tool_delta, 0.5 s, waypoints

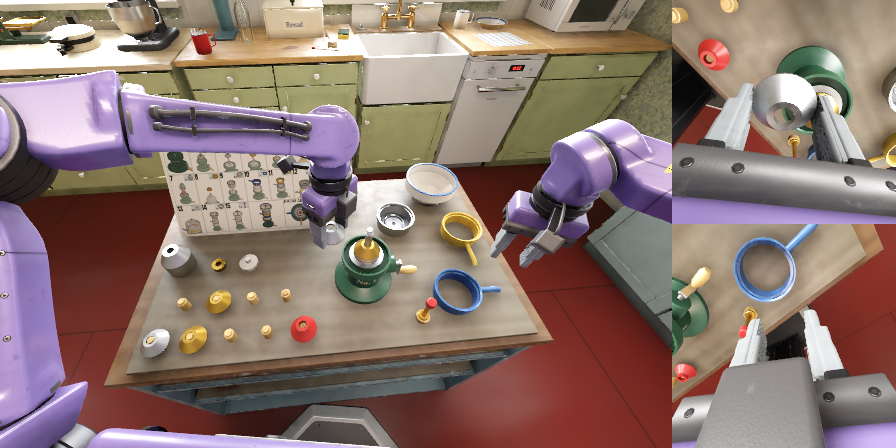R 323 408 276, 0 100 0, 91 0 -41, 40. L -10 412 333, -1 100 0, 64 1 77, 57. Base. Camera 642, 0 76 65, 100 0 0

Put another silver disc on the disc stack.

R500500500500499499500 L448563495499500500490 B500500500
